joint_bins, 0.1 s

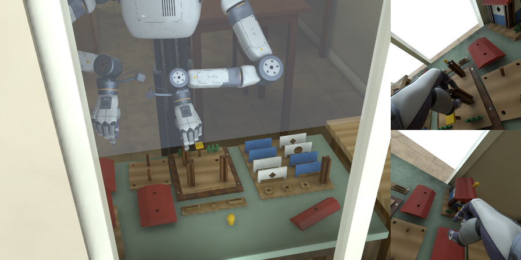R joints 68 38 -87 111 34 -77 78, 548 -108 200, 0 0 -100, 100 0 0, 11, tips 15 28 125, 15 65 125, 6 43 74, -10 40 66, -21 39 59. L joints 33 30 -72 116 1 -98 92, 446 101 99, 4 0 -100, -93 -37 -4, 6, tips 13 -34 124, 18 -66 124, 6 -44 74, -10 -40 66, -21 -39 60. Torso joints 831. Base. Camera 1729 257 1066, -81 -8 -57, -6 100 -4

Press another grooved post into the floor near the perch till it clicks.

128 128 128 128 128 128 128 29 128 128 128 128 128 128 128 128 128 128 128 128 128 128 128 128 128 128 128 128 128 128 0 128 128 128 128 128 128 128 128 128 128 128 128 128 128 128 128 128 128 128
